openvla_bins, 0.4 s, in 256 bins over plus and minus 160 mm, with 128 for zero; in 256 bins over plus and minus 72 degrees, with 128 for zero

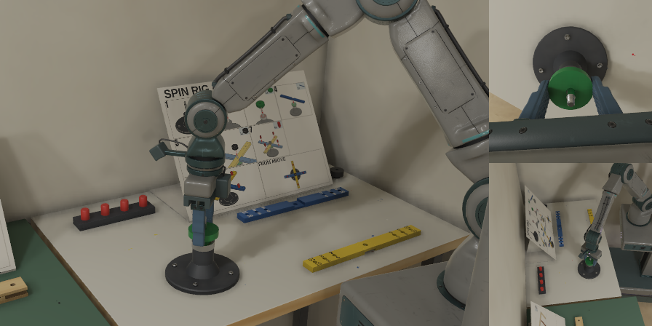R -76 124 1169, -5 92 38, 18 -36 91, 53. Camera 641, 5 -93 -37

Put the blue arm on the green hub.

129 122 126 128 128 128 168
